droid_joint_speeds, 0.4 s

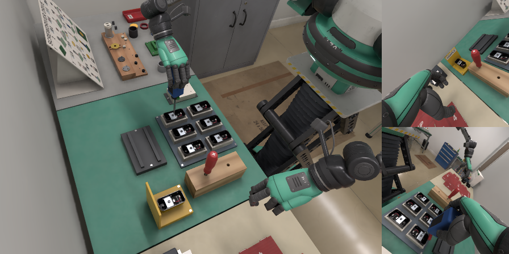R joints 61 55 -60 87 113 -80 -74, 478 -200 1006, -2 10 -99, -15 98 11, 36, tips 16 19 125, 21 69 125, 4 70 125, -12 67 122, -27 67 109. L joints 110 81 -121 129 59 -47 45, 441 243 1004, -1 -3 -100, -97 26 0, 54, tips 15 -12 124, 23 -81 125, 6 -81 126, -10 -40 66, -21 -40 59. Torso joints 345. Base. Camera 775 337 1584, -35 -49 -80, -89 45 11

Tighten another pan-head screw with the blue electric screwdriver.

[-0.01, -0.02, 0.00, -0.04, -0.01, 0.00, -0.03, 0.79, 0.000, 0.000, 0.000, 0.000, 0.000, 0.000, 0.000, 0.000, 0.000, 0.000, 0.000, 0.000, 0.000, 0.000, 0.000, 0.00, 0.00, 0.00, 0.00, 0.00, 0.00, 0.00, 0.44, 0.000, 0.000, 0.000, 0.000, 0.000, 0.000, 0.000, 0.000, 0.000, 0.000, 0.000, 0.000, 0.000, 0.000, 0.000, 0.000, 0.000, 0.000, 0.000]
